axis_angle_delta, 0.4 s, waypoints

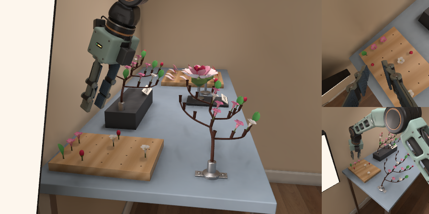R 739 -95 181, 40 -9 -91, -41 -91 -8, 35. Base. Camera 472 582 401, 14 -94 -31, -99 -15 1

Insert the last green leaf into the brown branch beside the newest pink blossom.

position: 8.3 1.7 -6.9; rotation: -0.26 -0.03 0.97 21.0
base: 0.0 0.0 0.0
